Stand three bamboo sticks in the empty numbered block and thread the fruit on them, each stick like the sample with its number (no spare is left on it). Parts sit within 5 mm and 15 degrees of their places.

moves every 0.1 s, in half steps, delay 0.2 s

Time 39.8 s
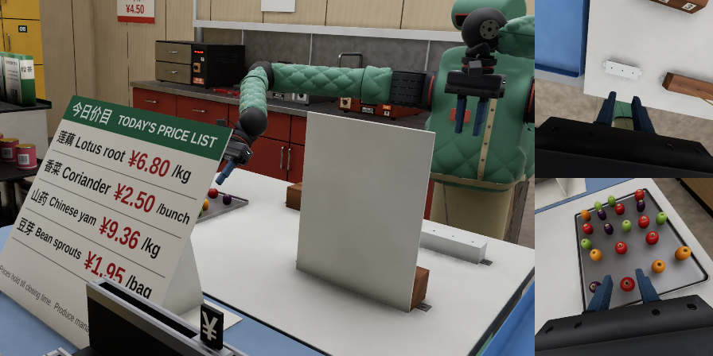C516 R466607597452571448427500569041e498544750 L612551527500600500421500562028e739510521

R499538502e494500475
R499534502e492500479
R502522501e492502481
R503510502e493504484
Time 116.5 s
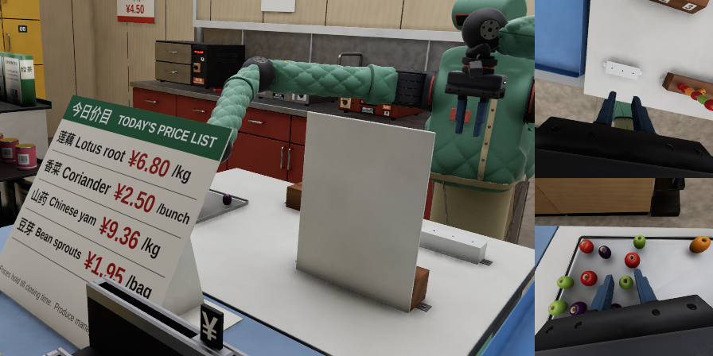C516 R434614576433571523532500595036e495537684 L612551526500600500421500562028e739510521

hold
hold
R502494501500500500485
R502496501
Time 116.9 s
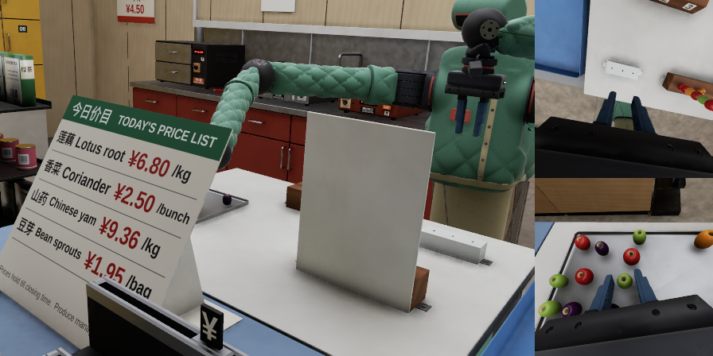C516 R434617576433571522532500595036e495538683 L612551526500600500421500562028e739510521

hold
hold
hold
hold
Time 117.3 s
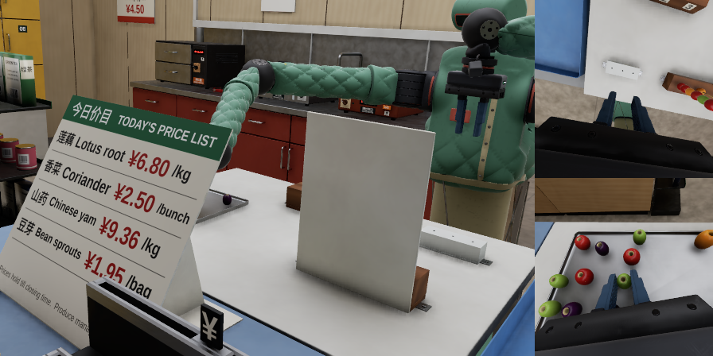C516 R434617576433571522532500595022e495539683 L612551526500600500421500562028e739510521

R503474502
R506450501
R525428501500496500500e502476497
R548418501500490500500e500470507
R567420501500484500500e500470516
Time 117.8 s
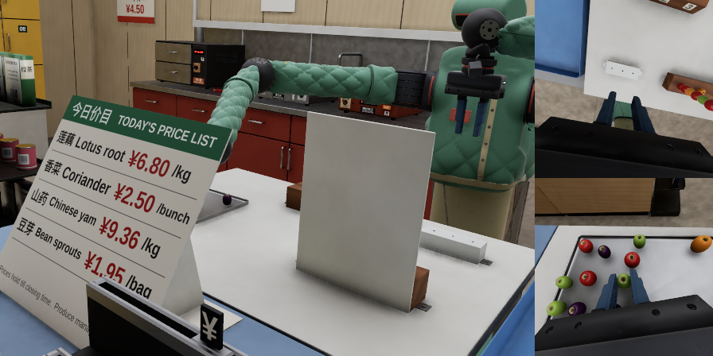C516 R435611576433571522531500595022e495535686 L612551526500600500421500562028e739510521

R580428503500482500500
R584436504500480500500
R589438504500478500500
R589442504502478501500
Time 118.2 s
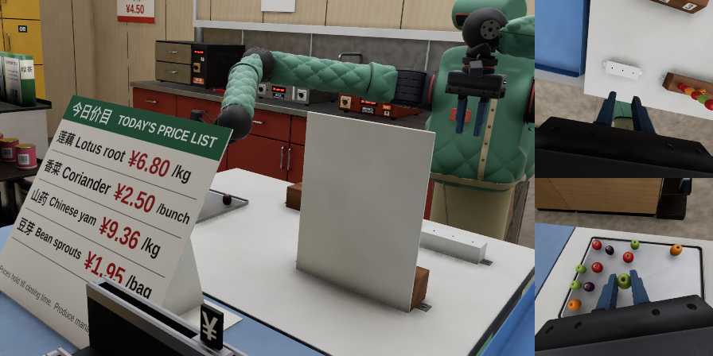C516 R450594576430571513519500598022e494528695 L613551526500600500421500562028e739510521

R589440504502478501500e502480513
R590438505501476498500e502478515
R591438508501476498500e501484517
R593440509500474500500e502482515
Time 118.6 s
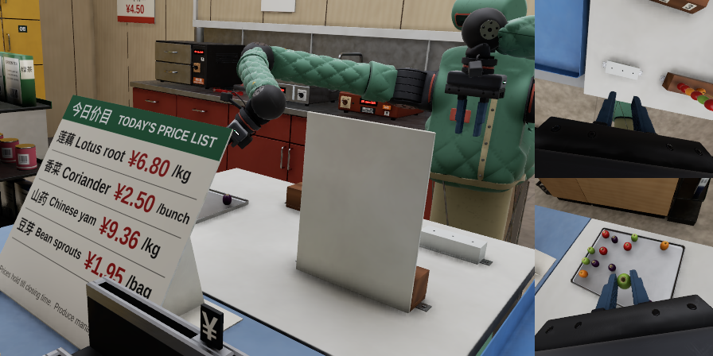C516 R469581577429570501502500600022e494523702 L612551526500600500421500562028e739510521

R594440507500472500500
R594442507501472498500
R593444509501472498500
R593446509500470500500
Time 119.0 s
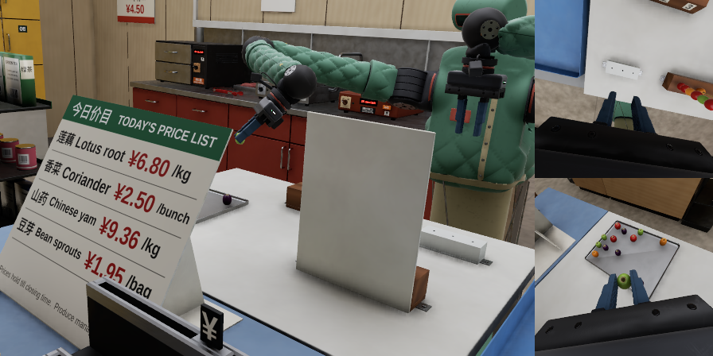C516 R489568579430570486481500598022e495519709 L612551526500600500421500562028e738510521

R597444509500466500500
R597450509500466500500e505480508
R600454508500464500500
R597460509501464498500
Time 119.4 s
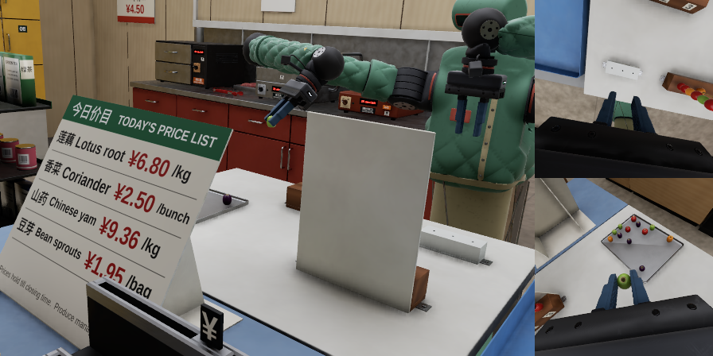C516 R509557581435570470458500591022e495516714 L612551526500600500421500562028e738510521

R593470509501464498500
R594478507500464500500
R592486506500464500500
R587496503500466500500e501492494
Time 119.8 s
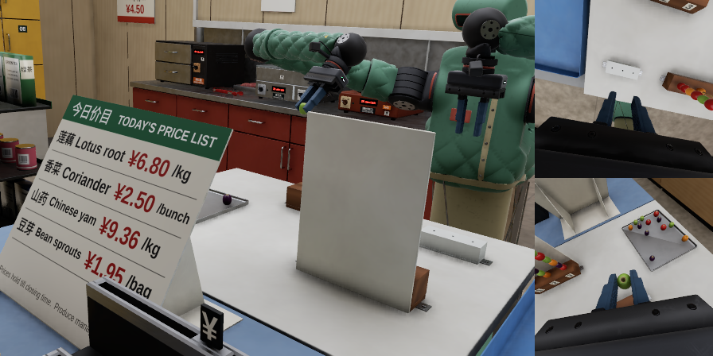C516 R530550583446570454435500576022e496515717 L612551526500600500421500562028e738510521

R581504502501470498500
R564508501501478498500
R550510502500484500500
R532504501
